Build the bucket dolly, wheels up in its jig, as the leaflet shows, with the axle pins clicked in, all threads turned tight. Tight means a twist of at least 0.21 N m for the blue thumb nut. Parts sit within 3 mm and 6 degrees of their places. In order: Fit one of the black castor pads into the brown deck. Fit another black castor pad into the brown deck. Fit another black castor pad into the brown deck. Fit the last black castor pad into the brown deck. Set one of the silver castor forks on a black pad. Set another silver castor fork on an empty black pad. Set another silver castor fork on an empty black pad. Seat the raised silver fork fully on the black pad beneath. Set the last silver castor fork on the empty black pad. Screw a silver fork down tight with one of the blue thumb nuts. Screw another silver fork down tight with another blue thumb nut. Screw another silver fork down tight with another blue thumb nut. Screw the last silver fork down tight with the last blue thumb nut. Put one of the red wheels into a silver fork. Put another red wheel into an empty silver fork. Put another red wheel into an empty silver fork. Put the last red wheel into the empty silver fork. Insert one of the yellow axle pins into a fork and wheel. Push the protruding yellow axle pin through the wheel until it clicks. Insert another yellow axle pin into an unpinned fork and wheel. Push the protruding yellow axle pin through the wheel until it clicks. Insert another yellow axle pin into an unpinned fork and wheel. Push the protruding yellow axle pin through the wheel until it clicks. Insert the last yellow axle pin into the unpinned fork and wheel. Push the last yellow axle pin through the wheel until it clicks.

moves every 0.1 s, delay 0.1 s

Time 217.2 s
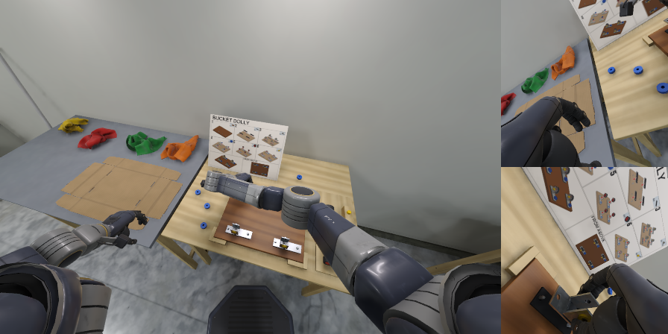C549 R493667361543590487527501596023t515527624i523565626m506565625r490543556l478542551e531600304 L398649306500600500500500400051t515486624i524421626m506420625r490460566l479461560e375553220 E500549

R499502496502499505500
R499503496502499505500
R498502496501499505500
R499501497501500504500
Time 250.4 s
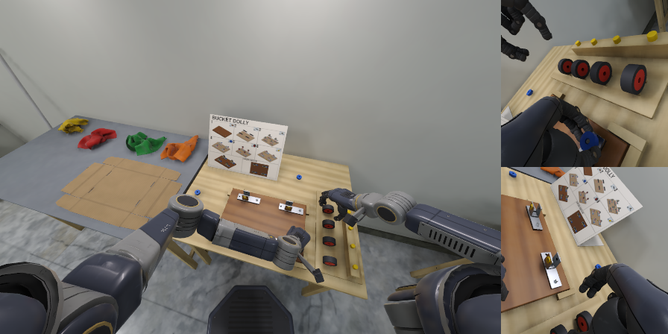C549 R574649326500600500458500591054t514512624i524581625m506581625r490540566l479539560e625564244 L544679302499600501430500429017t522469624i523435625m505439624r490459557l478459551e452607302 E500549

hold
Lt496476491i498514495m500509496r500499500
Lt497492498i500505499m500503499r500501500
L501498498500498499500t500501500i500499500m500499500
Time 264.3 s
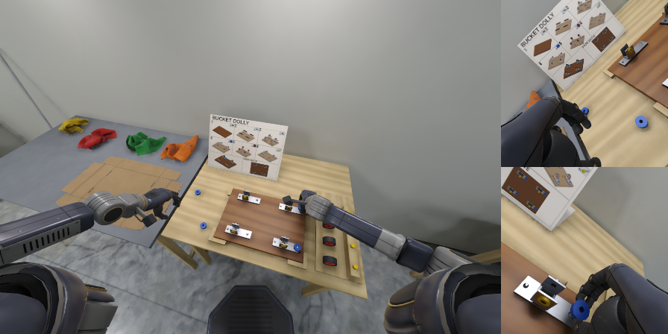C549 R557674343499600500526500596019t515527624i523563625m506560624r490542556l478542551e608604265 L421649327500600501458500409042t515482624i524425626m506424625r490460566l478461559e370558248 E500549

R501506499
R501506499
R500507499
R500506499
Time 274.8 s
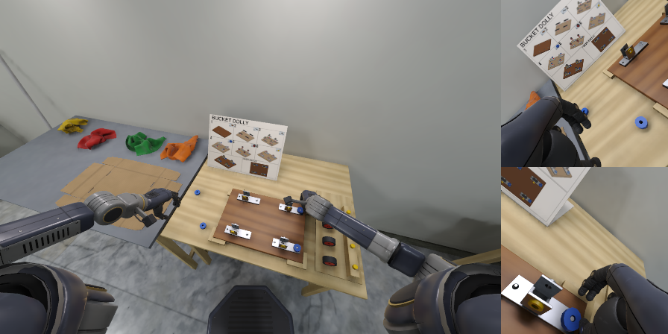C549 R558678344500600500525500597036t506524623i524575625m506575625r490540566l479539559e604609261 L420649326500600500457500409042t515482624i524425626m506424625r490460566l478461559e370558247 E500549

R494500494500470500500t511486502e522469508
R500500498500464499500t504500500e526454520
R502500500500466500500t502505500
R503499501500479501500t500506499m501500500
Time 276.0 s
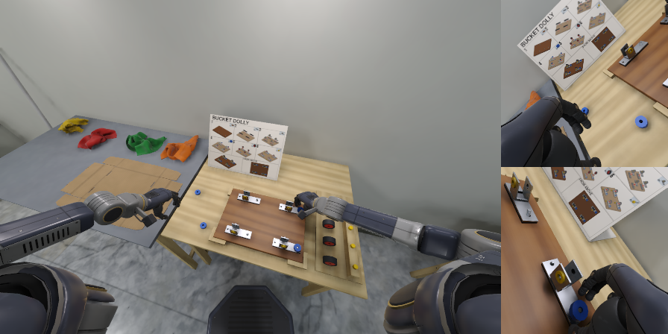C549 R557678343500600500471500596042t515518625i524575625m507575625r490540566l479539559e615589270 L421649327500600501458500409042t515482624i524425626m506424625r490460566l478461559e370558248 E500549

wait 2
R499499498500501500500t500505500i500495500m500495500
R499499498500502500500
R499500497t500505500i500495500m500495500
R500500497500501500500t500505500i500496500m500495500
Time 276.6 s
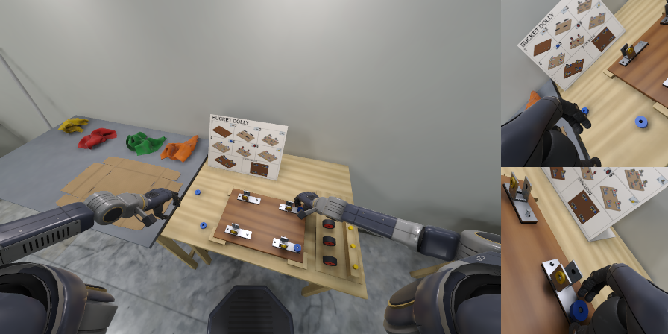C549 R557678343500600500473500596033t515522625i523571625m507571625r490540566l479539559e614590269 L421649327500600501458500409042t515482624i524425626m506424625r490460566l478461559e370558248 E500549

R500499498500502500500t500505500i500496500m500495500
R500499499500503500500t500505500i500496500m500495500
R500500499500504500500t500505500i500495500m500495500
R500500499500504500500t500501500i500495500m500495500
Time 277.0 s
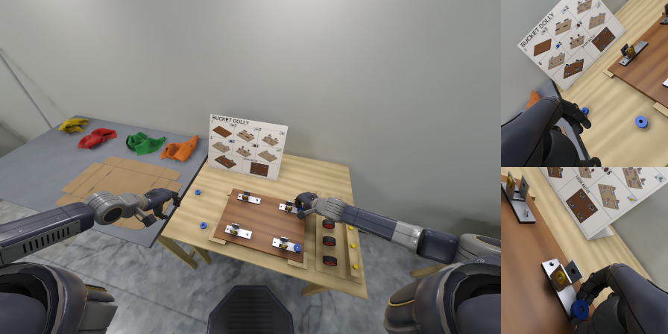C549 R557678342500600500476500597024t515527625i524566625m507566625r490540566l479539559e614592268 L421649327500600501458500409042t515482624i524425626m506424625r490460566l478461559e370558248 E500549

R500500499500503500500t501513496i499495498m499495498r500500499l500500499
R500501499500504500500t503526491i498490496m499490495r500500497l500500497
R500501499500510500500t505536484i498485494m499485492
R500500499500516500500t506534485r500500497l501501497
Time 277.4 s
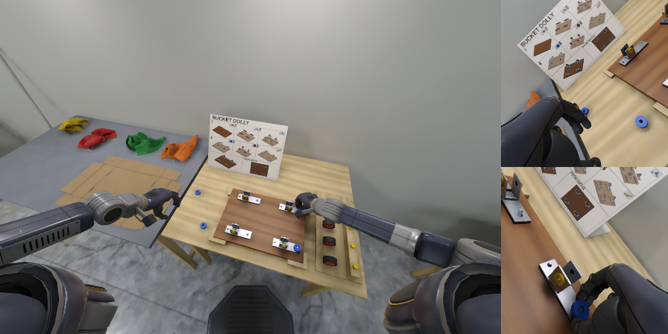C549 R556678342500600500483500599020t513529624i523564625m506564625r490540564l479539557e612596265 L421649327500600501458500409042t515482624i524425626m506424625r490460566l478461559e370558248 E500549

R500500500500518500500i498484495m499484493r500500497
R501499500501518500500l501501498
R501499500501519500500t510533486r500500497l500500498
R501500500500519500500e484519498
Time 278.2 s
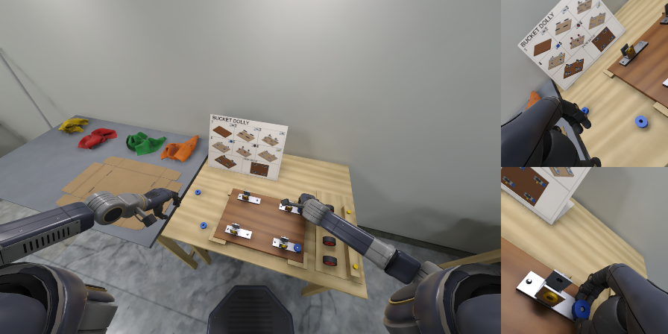C549 R556678342500600500537499593018t509530624i525562625m506565625r490541558l479540552e599615260 L421649327500600501458500409042t515482624i524425626m506424625r490460566l478461559e371558248 E500549

R501500500500519500500
R502500500500519500500t515535485r500501499e483510507
R503500499500519500500
R503500498500518500500
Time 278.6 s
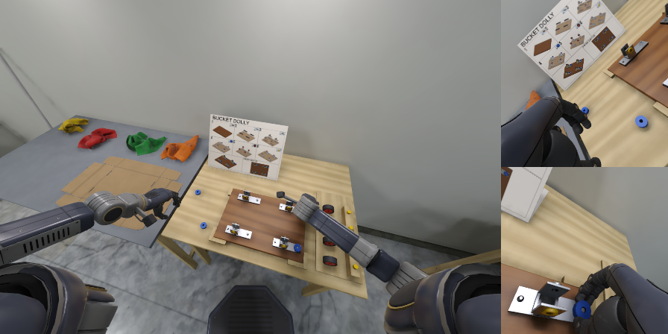C549 R556678343500600501561500579018t513530624i524561624m506565625r490542556l478541551e592620262 L421649327500600501457500409042t515482624i524425626m506424625r490460566l478461559e371558248 E500549

R503500498499511500500
R503500498499505499500
hold
R503500498500501500500
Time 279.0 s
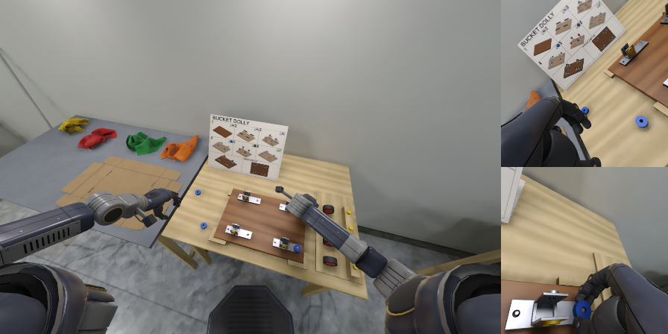C549 R556678342500600500571500571018t513530624i524561624m506566625r490542556l478541551e589622263 L421649327500600501458500409042t515482624i524425626m506424625r490460566l478461559e371558247 E500549

Rt512534485m499481492r499501499
hold
Rt510526490i497490496m500485494r500501500
R503499498t503509498i499497499m500495498r501500500
R503499498500498500500t500499500i500501500m500501500
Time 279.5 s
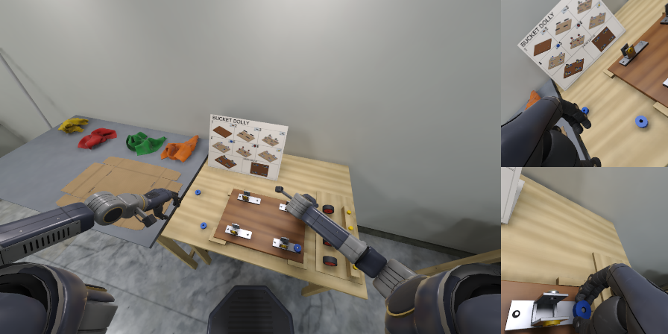C549 R556678342500600500571500571019t513530624i524561625m507566625r490543556l478541551e589622263 L421649327500600501458500409042t515482624i524425626m506424625r490460566l478461559e371558247 E500549

R503499498500486500500t500498500i500502500m499502500r500499500
R503499498500472500500t501497500i500503500m499503500e528484492
R501499498500465500500t500497500i500504500m500504500
R501499498500464500500t500492499i500508500m500506500r500500503l500499504
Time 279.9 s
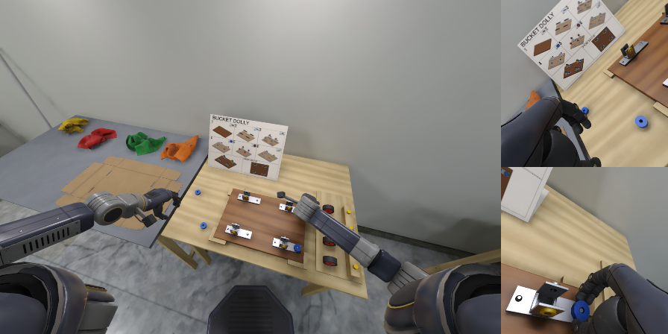C549 R557678343501600500543499590027t514525624i525565625m506570625r490542556l478541551e598616260 L421649327500600501458501409042t515482624i524425626m506424625r490460566l478461559e371558248 E500549

R500500499500463500500t501493499i500508500m500503500r500499504l500499503e533465503
R499500499499463500500t501496500r500499507l500500504
R499500498499463501500t501500501i499502501l500500503
R499499498500466501500r500499504l500500503e523450525
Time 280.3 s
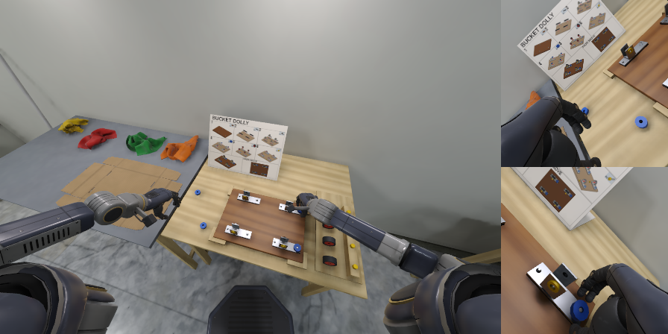C549 R556678342501600500490500599038t514519624i524573625m506573625r490541563l478541556e611600264 L421649327500600501457500409042t515482624i524425626m506424625r490460566l478461559e370558248 E500549

R501498499501479501500r500500502
R500499499500492501500r500500502l501499503
Rt500501500
R500499498
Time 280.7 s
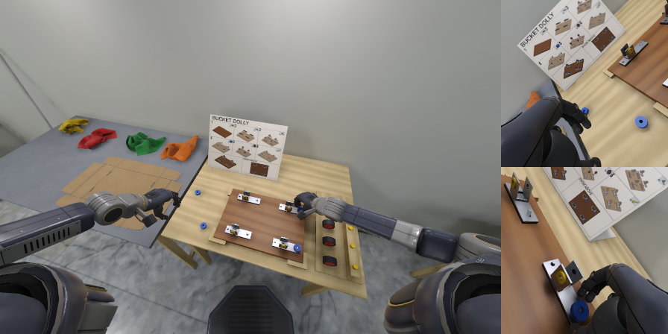C549 R556678342500600500471500596037t515520625i524573626m506573625r490540566l479540559e614590269 L421649327500600501458500409042t515482624i524425626m506424625r490460566l478461559e370559248 E500549

Rt500505500i500494500m500496500
R501500498501501500500t500506500m500495500
R502500498501502500500t500506500i500493500m500495500
R501500498500503501500t500505500i500493500m500495500
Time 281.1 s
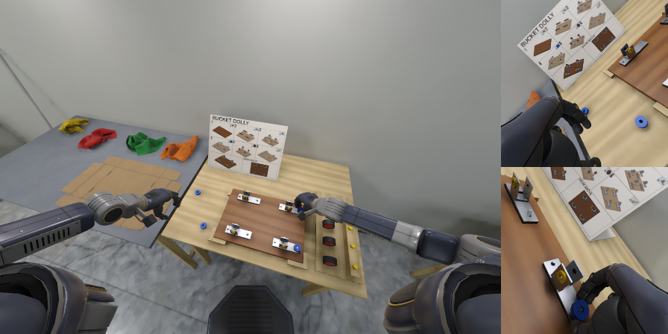C549 R557678342500600501473499596026t515526625i524567626m506568625r490540566l479539559e614592267 L421649327500600501458500409042t515482624i524425626m506424625r490460566l478461559e370559248 E500549

R501500499500504501500t500505500i500496500m501495500
R501500499500504500500t500501500i500499499m501495500
R500500499500503500500t501508498i499493498m500497499
R500500499500503500500t502521493i498486496m499492496r500500498l500500498
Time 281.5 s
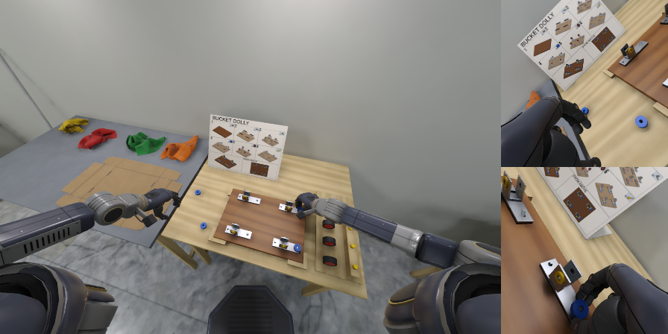C549 R557678342499600501478499598022t515527625i524565626m507565626r490540566l479539559e614594266 L421649327500600501458500409042t515482624i524425626m506424625r490460566l478461559e370559248 E500549

R501500498500505500500t503526490i498485495m499489494r500500497
R501500498500510500500l501500497
R500500499500515500500t503525491i497484495m500487495r500500497
R501499499500518500500t504527490i497484495r500500497l501501498
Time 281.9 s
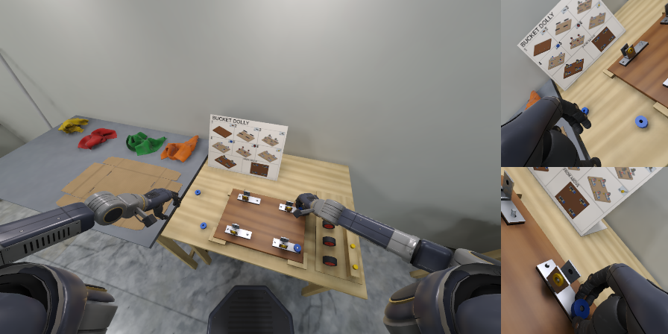C549 R557679342499600501492499600019t513530624i525563625m506565625r490540563l479539556e611601261 L421649327500600501458500409042t515482624i524425626m506424625r490460566l478461559e370559247 E500549

R501499499500519500500t506530488i496483494m499485494l500500498
R502500499500519499500t509533486i496481493m498482492r500500497l500500498
R502500499500519499500t510533486l500500498e484519497
R503499499500519500500t512533486r500501497l500501498
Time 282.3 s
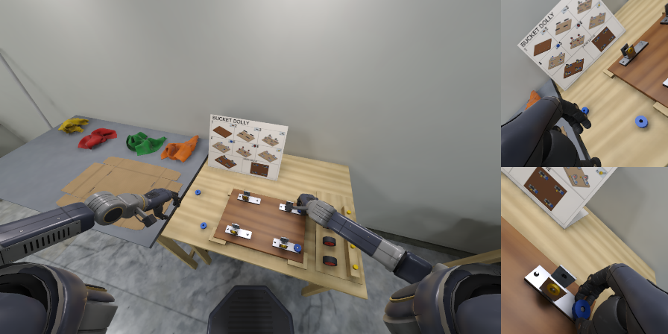C549 R556679342499600501520499598016t508531623i526562625m505564625r491540559l479540554e604611258 L421649327500600501458501409042t515482624i524425626m506424625r490460566l478461559e371558248 E500549

R503499499500519500500t514533486l500501498
R503499499499519499500
R503499499499519499500t518532486i495483493r499501499l500501498
R504499498500519499500
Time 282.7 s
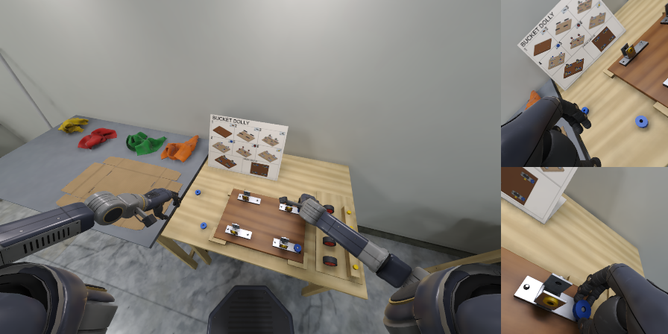C549 R556679342499600501546500589015t506532623i526560625m505565625r490541557l479541552e596618258 L421649327500600501458500409042t515482624i524425626m506424625r490460566l478461559e371558247 E500549

R504499498500520500500t520533485r499501499e483511506
R504499498499520500500
R503499498499518500500t522533485i494482493m501482492r500501499
R503500497500513499500
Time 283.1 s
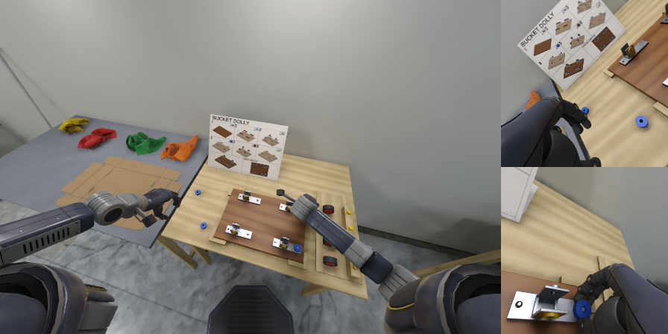C549 R556678342499600501567500574015t506533623i526560625m505566625r490542556l478542551e589622260 L421649326500600501458500409042t515482624i524425626m506424625r490460566l478461559e371558247 E500549

R504500497500506499500t523533485i494482492m500480491
hold
hold
R500499498t514526490i497483494m498487494
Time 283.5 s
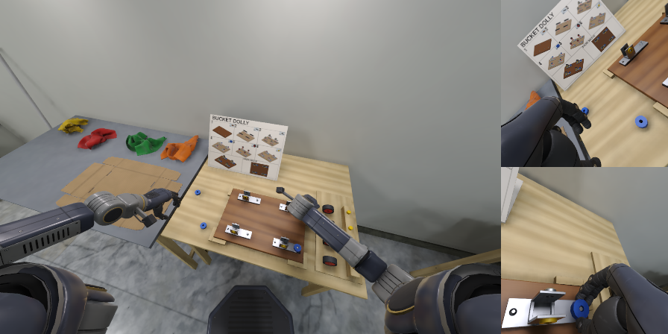C549 R557678342500600501570499571017t509531624i524563626m508564625r490543556l478542551e587623260 L421649327500600501458501409042t515482624i524425626m506424625r490460566l478461559e370558247 E500549

R500499499500498500500t506509498i499494498m499496498
R500498499500482500500t500499500i500501500m500501500e518490495
R500498499500464500500t500498500i500502500m501502500
R500499499500455500500t500497500i500503500m501503500e543468494
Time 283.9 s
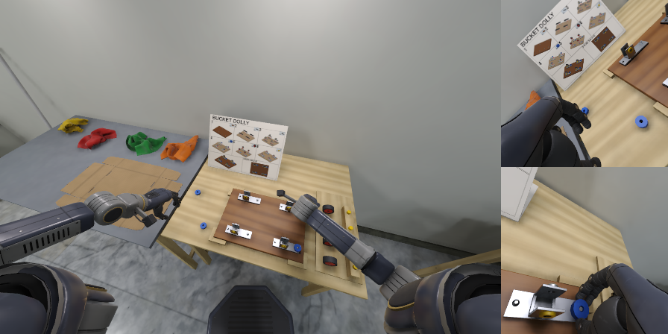C549 R557678342500600501548499588022t509529624i524566626m507566625r490543556l478542551e595618258 L421649327500600501457501409042t515482624i524425626m506424625r490460566l478461559e371558247 E500549

R500500499500454500500t500497500i500503500m501504500
R499500499500454501500t503491500i499508499m500510500r500500503l500499504e541449515
R499500499500457501500t504492500m499509500r500499504l500499503
R501498500500474501500t504495500i500504499m498504500r500498507l501498505
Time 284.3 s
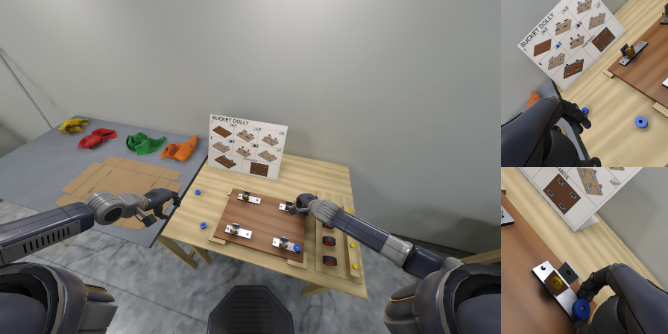C549 R556679342500600500482500598038t511521624i523573626m508575625r490542559l478541553e612598263 L421649327500600501457500409042t515482624i524425626m506424625r490460566l478461559e370558248 E500549

R501498500500491501500t503499500i501500500m499498500r500499504l500500503
Ri500499500r500501503l500500503
Ri500499500r500500502l500500503
Rr500500502l500500502
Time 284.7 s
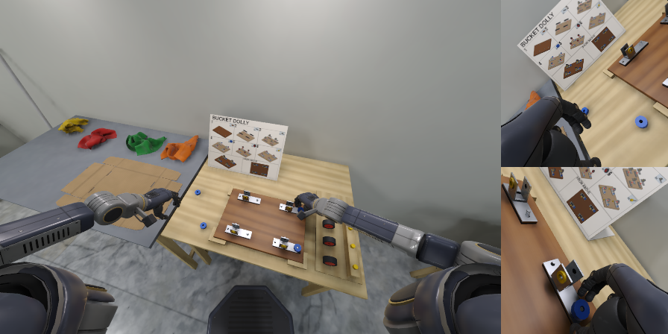C549 R557678342500600500474500597038t514520624i524573625m507573625r490542563l478540557e614593266 L421649327500600501458501409042t515482624i524425626m506424625r490460566l478461559e370558248 E500549

hold
R500500500500501500500t501504500i500495500m500496500r500499502l501499501
R501500500500502500500
R502500500500503500500i500495500m500495500
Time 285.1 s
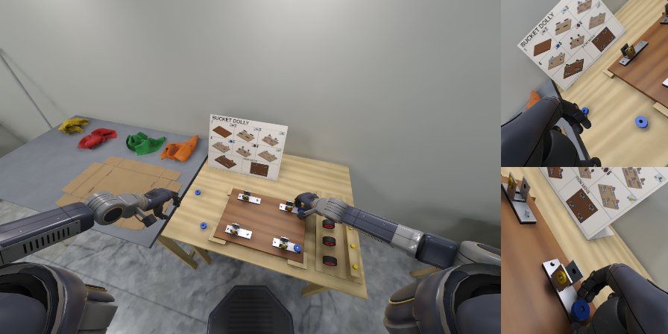C549 R557678342500600500476500597032t515523624i524569625m507570625r490540566l479539559e614594265 L421649327500600501458500409042t515482624i524425626m506424625r490460566l478461559e370558248 E500549

R501499500501504500500t500503500i500495500m500495500
R501499499501504500500i500495500m500496500
R500500499500503500500t500503500i500495500m500495500
R500500499500503500500t500503500i500499500m500495500
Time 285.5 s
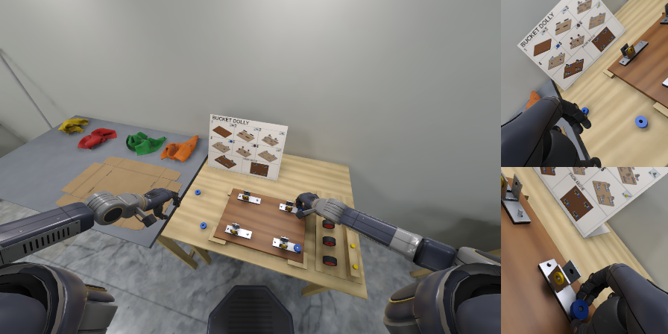C549 R557678342500600501481499598024t515526624i524565626m507565625r490540566l479539559e613597263 L421649327500600501458500409042t515482624i524425626m506424625r490460566l478461559e370558248 E500549

R500500499500504500500t500503500m500495500
R500500498500507500500t501505499i499495499m500498499
R500501498500512500500t502518495i498488497m499492496r500500497l500500498
R500501499500516500500t504530489i497483494m499485493
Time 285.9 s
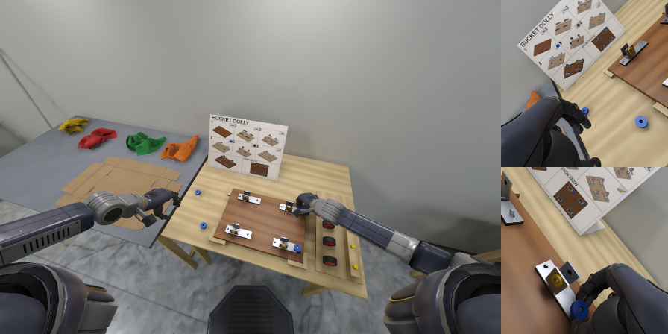C549 R557678342499600501492499600021t514527624i524564626m507564625r490540565l479539559e610602260 L421649327500600501458500409042t515482624i524425626m506424625r490460566l478461559e370558248 E500549

R501500499500518500500t505532487i497482493m499484492r500500497l501500497e485521493
R501500499500518500500t508533487i497482493m499482492r500500497
R501500499500518499500r500500497l501501498
R502500498499518499500t511533487r500500497l500500498
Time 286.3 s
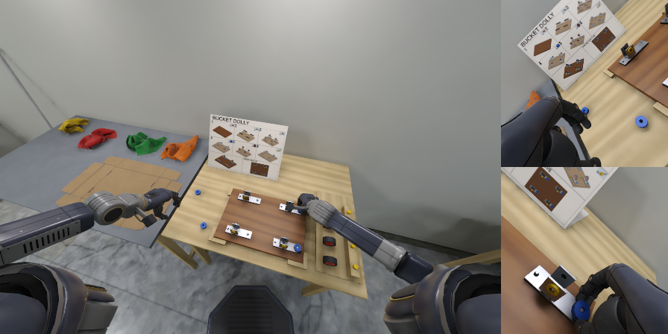C549 R557678342500600501518499598019t509528623i523561625m507564625r490540561l479539556e603612257 L421649327500600501458500409042t515482624i524425626m506424625r490460566l478461559e371558248 E500549

R503500498499518500500t512533486i498484494m498481491r500500497l500500498
R503500498500519500500
R503500498500519500500t514533486m498480490r500501497l500501498
R502500498500519500500e483512505
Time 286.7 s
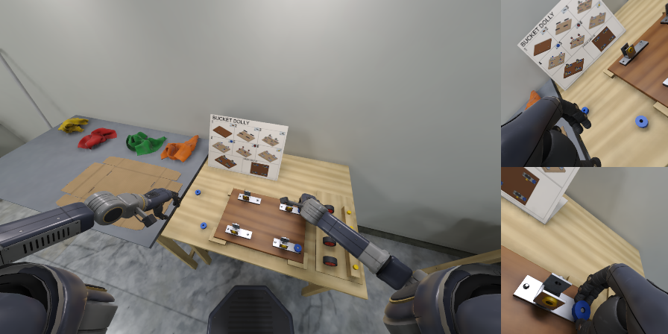C549 R557678342499600501544500590017t508530623i526560625m506564625r490540558l479540553e595619256 L421649327500600501458500409042t515482624i524425626m506424625r490460566l478461559e371558247 E500549

R502500498500519499500
R503500498499519499500t517531487i495485494m498479490r499501499l500501499
R503500498499519500500
R503500497499515500500t520531487r500501499l500501499
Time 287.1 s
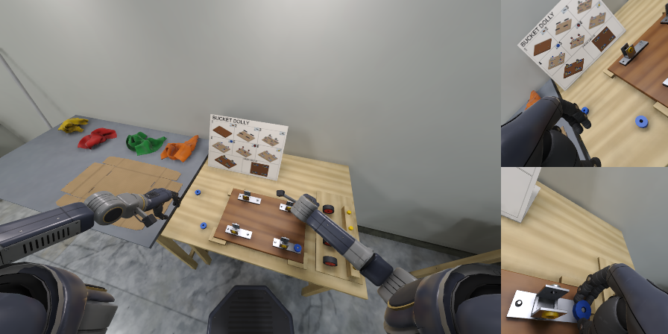C549 R556678342499600501566500575015t506531622i526559625m505565626r490541557l478541552e588623259 L421649326500600501458500409042t515482624i524425626m506424625r490460566l478461559e371558247 E500549

R504500497
Rt521531486r500502499
R504500497500502500500
Rt523531486i495485494m501478489
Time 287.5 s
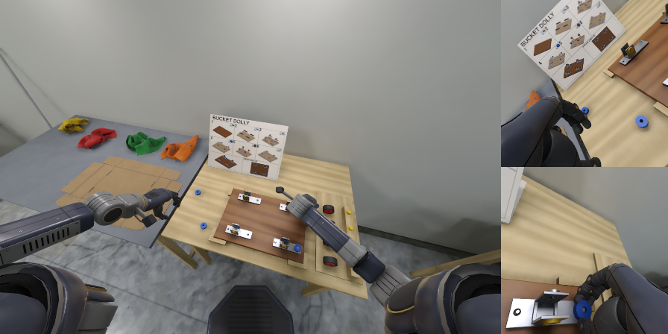C549 R556678342499600501570500572015t506531622i526559625m504565626r490543556l478542551e587624259 L421649326500600501458500409042t515482624i524425626m506424625r490460566l478461559e371558247 E500549

hold
R504499497t513517495i497492497m499488495
Rt499500500i499500500m496498500
R503499498499492500500t498499500i499501500m497500500
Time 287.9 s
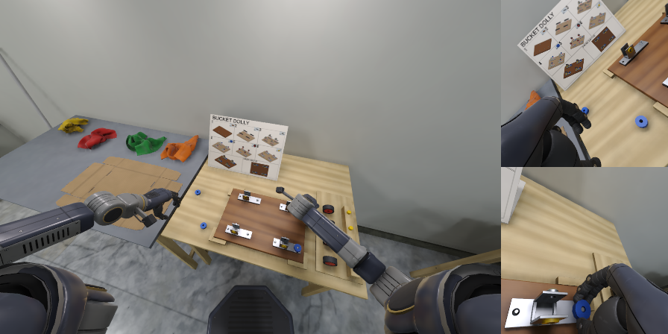C549 R556678342499600501570500572017t507531623i527560625m506566626r490543556l478542551e587624259 L421649326500600501458500409042t515482624i524425626m506424625r490460566l478461559e371558247 E500549

R504499498500475499500t500497500i499502500m499502500e526486493
R504499498500462499500t501497499i500503499m499503499e540475492
R504499498500458500500t503493500i501510499m499507499r500499502l500499501e543466496
R502499499500457500500t505493501i498512500m500506500r500496504l501497503e542458504
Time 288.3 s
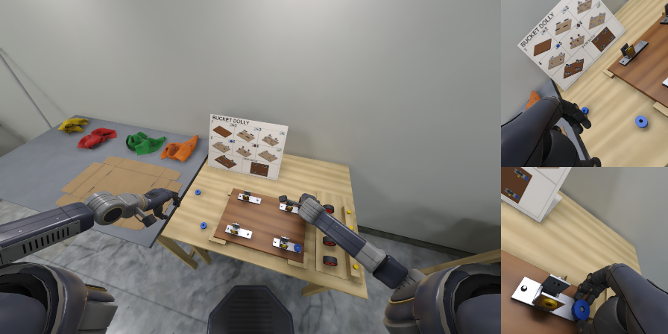C549 R557678342500600500528500596026t507526622i527565624m504570625r490543556l478541551e600614257 L421649327500600501458501409042t515482624i524425626m506424625r490460566l478461559e370558248 E500549

R500500499500456500500t506494502i497511501m501503500r500499505l501498505
R500500499500466501500t505497501i497504501m502500500r500499503l500499503
R500498500501483501500t503499501i498499500r500501504l500500502
Rr500500504l500500502
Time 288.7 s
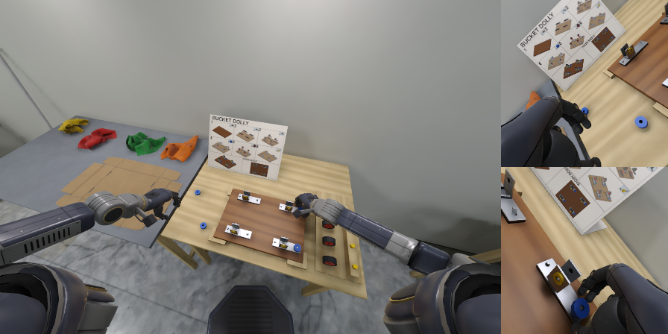C549 R557679342500600500482500598038t514520624i524574625m506573625r490541561l478539556e612599262 L421649327500600501457500409042t515482624i524425626m506424625r490460566l478461559e370559248 E500549

Rt501500500
Rr500500502l501500502
Rr500500502
Rt501504500i500497500m500496500r500499502l500500502
R502500500500501500500i500496500m500495500r500499501
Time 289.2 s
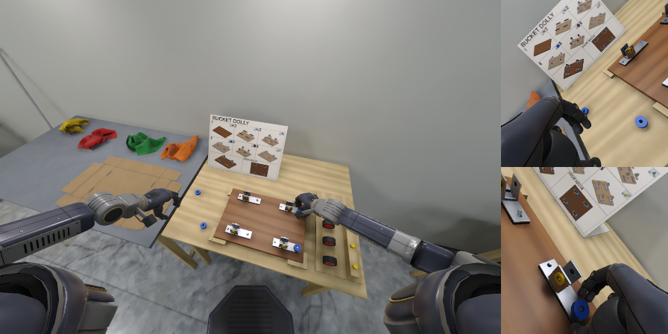C549 R557678342500600501481499598037t514521624i523573625m506573625r490541565l479539558e612599262 L421649327500600501458501409042t515482624i524425626m506424625r490460566l478461559e370559248 E500549

R502499500500503500500t500504500i500496500m500495500l500500501
R502499499500504500500t500504500i500496500m500495500
R500500499500503500500i500496500m500495500
R500500499500503500500t500503500i500496500m500495500
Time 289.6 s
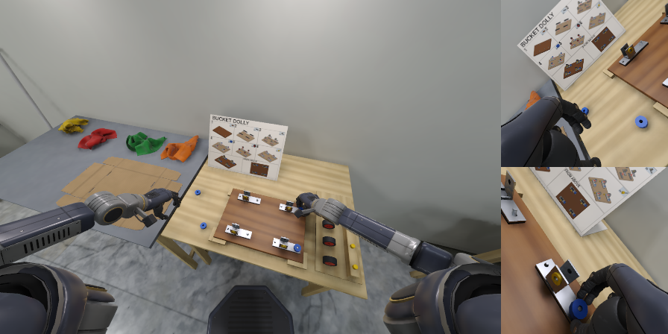C549 R558678342500600501485499599026t515526624i523567625m506566625r490540566l478539559e611601261 L421649327500600501458500409042t515482624i524425626m506424625r490460566l478461559e370559248 E500549

R500500499500504500500t500504500i500496500m500495500
R500500499500504500500t500499500i500501500m500497500
R500500499500504500500t501512497i499495498m500494497r500500499l500500499
R500500498500510500500t503525491i498488496m499489494r500500497l501500497
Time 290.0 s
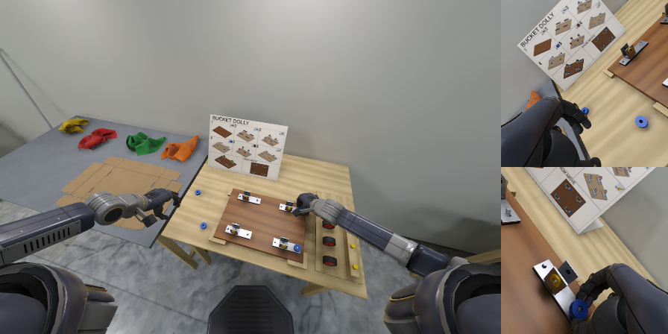C549 R557678342500600500491500600023t514526624i524566625m506563626r490540566l479539559e610603259 L421649327500600501458500409042t515482624i524425626m506424625r490460566l478461559e370559248 E500549

R500500498500516500500t504529489i498486496m499486493e487520493
R500500499500519500500t506531487i498485495m499484492r500500497l501501497
R501500499500519500500i498484495m499483492r500500497l501501497
R501500499500519500500t510531487r500500497
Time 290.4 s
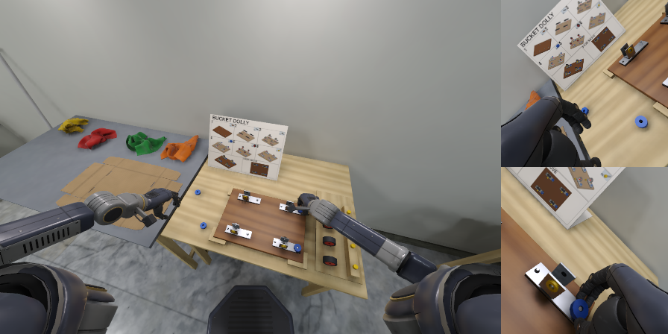C549 R557678342500600500514500599018t510530623i524564625m506563625r490540563l479539556e603612256 L421649327500600501458500409042t515482624i524425626m506424625r490460566l478461559e370558248 E500549

R501499499500519500500t512530488r500500497l500500498
R501499499500520500500
R501500499500520500500t515530487i496484494r500501497l500500498e480514504
R501500498500520500500
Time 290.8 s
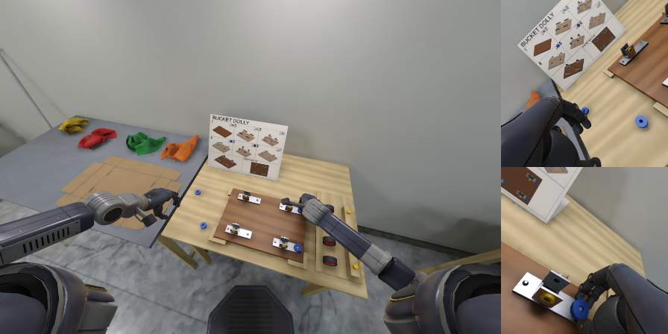C549 R557678342499600501542499591015t506532622i525563625m505560624r491540559l479540553e595619255 L421649327500600501457500409042t515482624i524425626m506424625r490460566l478461559e371558248 E500549

R498499499500519500500t517530487m500489495l500501499
R497499499500519500500i496483493m500491495r499501499l500501499
R497499500500518500500t510530488i496482494m500490496r499501499
R497499500500511500500
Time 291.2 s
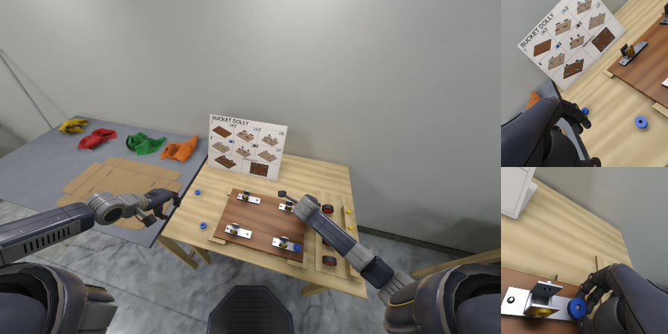C549 R558679342500600501566499575008t508535622i525565625m505553621r490541557l479541552e586624258 L420649327500600501458500409042t515482624i524425626m506424625r490460566l478461559e370558248 E500549

Rt511528488i497480494r500501499l500501499
Rt513526489m501490496
R497499500500500501500i496480493r500501499
Rt514525489i494480493m500489495
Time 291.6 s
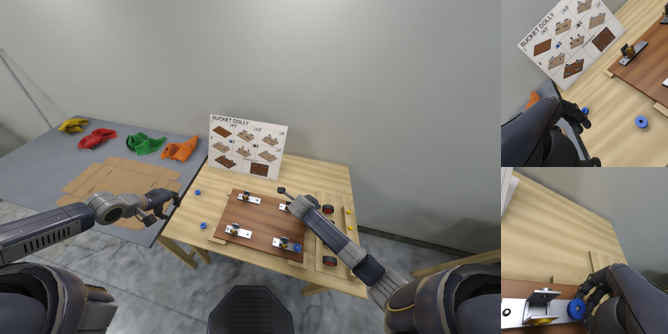C549 R558679342501600501571499570000t504543620i527562625m506551622r490542556l478542551e585625258 L421649327500600501458500409042t515482624i524425626m506424625r490460566l478461559e370558248 E500549

hold
Rt513522491i495481494
Rt512512496i497486495m501497497r500499502l500499501
R497499499500496501500t509492503i499500498m502511501r500498506l501499503
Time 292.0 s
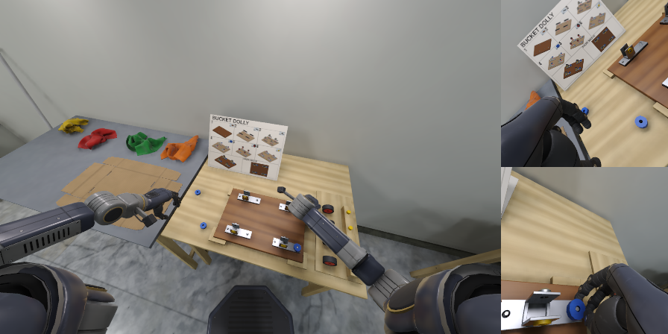C549 R558678342500600501572499570000t503544620i526562626m503549622r490542556l478542551e585625258 L421649327500600501458500409042t515482624i524425626m506424625r490460566l478461559e370558248 E500549

R496499500500484501500t506478504i497510499m503522503l501498507e515492498
R496499501500472500500t506476504i497510499m502522503l500499505e527485495
R497499500500466500500t510478503i498509500r500500502e532480494
R499499499500466500500t510490501i500503500r500500502l500500502
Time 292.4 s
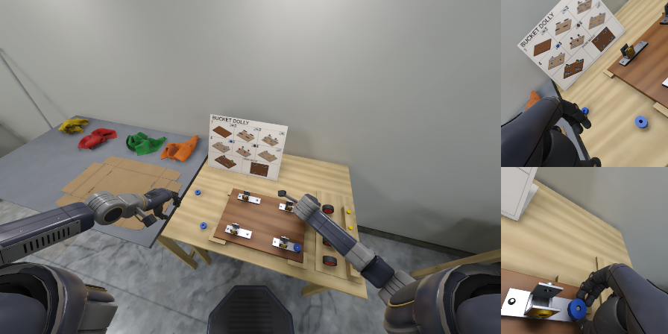C549 R557678342500600501550499587033t509523624i524572625m506571625r490541562l478540557e595619256 L421649327500600501458500409042t515482624i524425626m506424625r490460566l478461559e370558248 E500549

R500500498500466500500t505499500m500501500r500500502
R501500498500468501500t501503500r500500502e533466506
R501499499500480501500m500499500r500500502l500500501
Rr500500502
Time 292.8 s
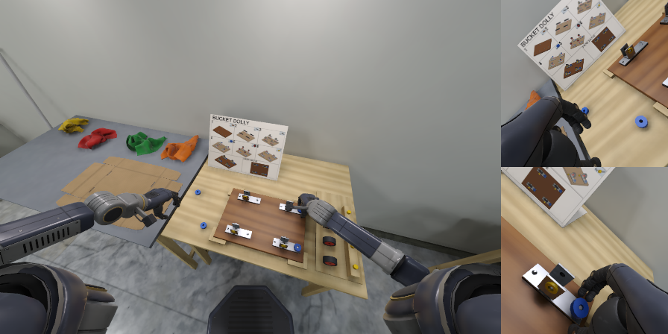C549 R558678342500600501505499600039t515519624i524573625m506574625r490540564l478540558e607608257 L421649327500600501457501409042t515482624i524425626m506424625r490460566l478461559e370558248 E500549

hold
R500499498500499500500
Rl501499501
hold
